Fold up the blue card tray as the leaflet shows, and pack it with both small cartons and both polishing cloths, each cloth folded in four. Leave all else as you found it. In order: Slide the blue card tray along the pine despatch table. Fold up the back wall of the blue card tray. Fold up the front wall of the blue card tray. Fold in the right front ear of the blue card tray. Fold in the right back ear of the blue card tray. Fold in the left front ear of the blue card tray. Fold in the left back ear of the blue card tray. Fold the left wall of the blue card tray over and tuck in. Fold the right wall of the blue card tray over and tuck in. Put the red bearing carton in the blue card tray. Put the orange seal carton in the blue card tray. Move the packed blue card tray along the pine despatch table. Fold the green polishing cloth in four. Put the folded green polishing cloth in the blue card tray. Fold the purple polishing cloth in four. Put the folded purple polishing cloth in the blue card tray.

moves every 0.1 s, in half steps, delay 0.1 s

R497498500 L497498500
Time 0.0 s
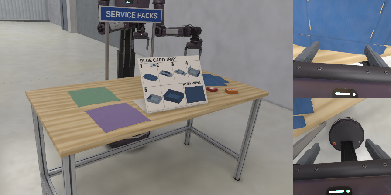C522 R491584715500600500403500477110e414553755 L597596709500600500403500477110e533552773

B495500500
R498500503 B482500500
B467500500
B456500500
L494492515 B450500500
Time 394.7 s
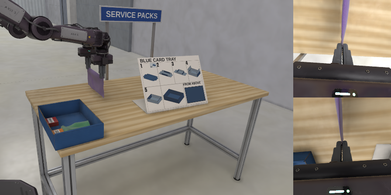C522 R442601563500600500584500555002e389530492 L413601607500600500416500445002e332541565

Le508480523
Le510476524
Le513472526
Le515468528
Le515464530
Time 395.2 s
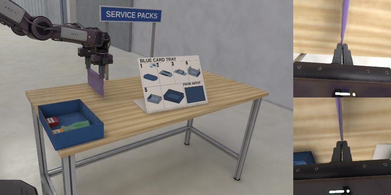C522 R442601563500600500584500555002e389530492 L413601607500600500416500445002e332536572

Le517458532
Le520454531
Le522450528
L496496495e523446523
Le526444519
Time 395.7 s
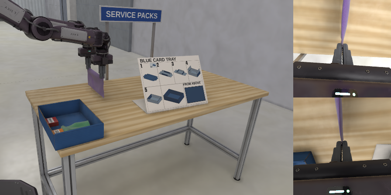C522 R442601563500600500584500555002e389530492 L413601607500600500416500445002e335529578

Le526446511
Le529444504
Le533442494
Le535446486
Re499494504 Le525462486
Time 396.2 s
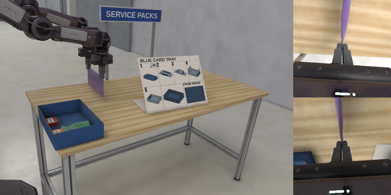C522 R442601563500600499584500555002e389530492 L413601607500600499416500445002e343512580

Re494502505
Re490502507 L492496494
hold
Re493496510
R496498492501498498500 L491496491501498498500
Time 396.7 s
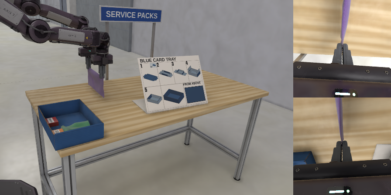C522 R442601563500600500584500555002e386532492 L413601608500600499416500445002e344510579

R493498485501494498500 L482494480502494497500
R492498477501492498500 L470496466502490497500
R487500474502490497500 L463500459500488497500
R485498472502488497500 L464498457500488497500
R486498471502486497500 L469496458501488496500
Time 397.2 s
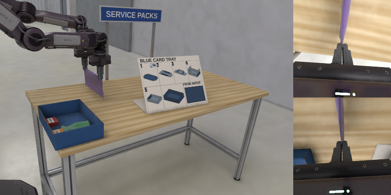C522 R440601558502600501580498561002e382540488 L408601601503600501421503439002e334521585

R489500470503486500500 L468498455501486496500e469512522
R488500469503484500500 L466500451501484498500e470492532
R486500471502484497500 L463500449501484498500e472492529
R483500468502484497500 L462500446500484497500e471498524
R483498468502484497500 L461500445501484496500e473500517
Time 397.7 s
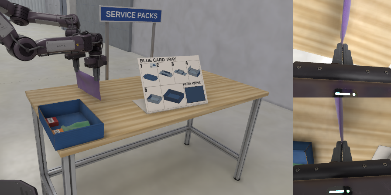C522 R437601551504600504570494572002e377548480 L399601588506600503430507429002e323526593

R483500468504484498500 L461500445501484496500e476502513
R483500468504484498500 L462500443502484497500e483502510
R483502468504482498500 L463500445502482497500e488502506
R483502468504482498500 L466500444502482497500e492500504
R484500471502482497500 L465500443502482497500e496498502
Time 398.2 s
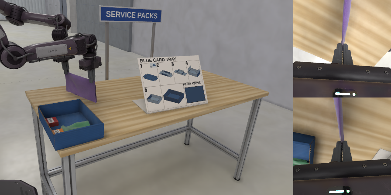C522 R432602543505599509557490582002e369555473 L389602573510599506443511418002e315527597

R483500473502482497500 L465500443502482497500e502498501
R483502473503482500500 L466502444500482497500e507494500
R483502476503482500500 L468502448501482498500e513492499
R485500477504482498500 L470500449502482497500e520490497
R482502477503482500500 L471500448502484497500e523488495
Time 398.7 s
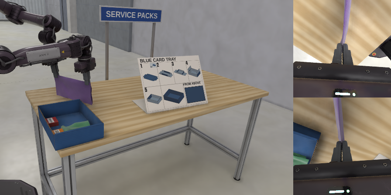C522 R427602535506599513540486591002e360559467 L379602557512599510460514409002e316525597

R483502478503484500500 L473500449501484498500e529486491
R484500481503484500500 L475500453501484498500e531484490
R484502481503486500500 L476502454501486498500e534484487
R486500482501488498500e479504488 L477502459501488498500e533484484
R486500482501488498500 L479500463501488498500e533482484
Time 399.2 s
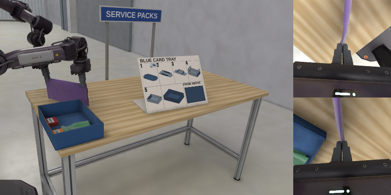C522 R423603530504599516528484595002e355560466 L372603545512598513473516405002e323522595

R488500486503490500500 L484498471501490498500e528486485
L490498483
hold
L497500500500500500500
hold
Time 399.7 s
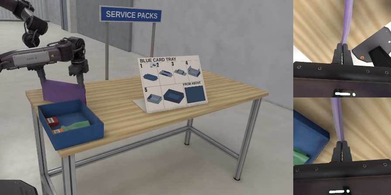C522 R422603528503598517522483596002e351561465 L370603540512598515478517404002e328519593

hold
hold
L497498498
R497498500 L497498498
hold
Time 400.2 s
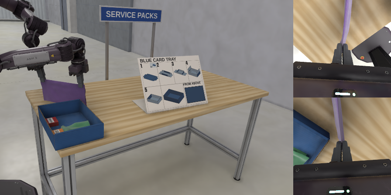C522 R422603528503598517522483596002e351561465 L370603540512598515478517404002e328520593

hold
hold
R500508503 L499508502502500501500e506494499
R500516507 L500518507e507490500
R501520513501500498500 L502522514502500501500e508484503
